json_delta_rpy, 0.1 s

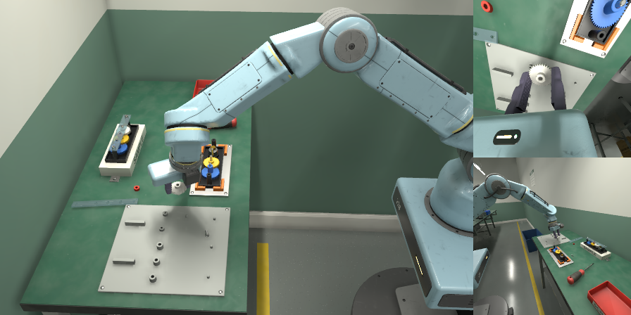R 701 5 72, 13 -23 -97, -88 -47 -1, 33. Base. Camera 555 698 741, 3 -76 -65, -100 -4 0

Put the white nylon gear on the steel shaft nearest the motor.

{"arm": {"position": {"x": -9.9, "y": -22.9, "z": 1.9}, "rotation": {"roll": 0.0, "pitch": 0.2, "yaw": -4.2}, "grip": 0.00}}
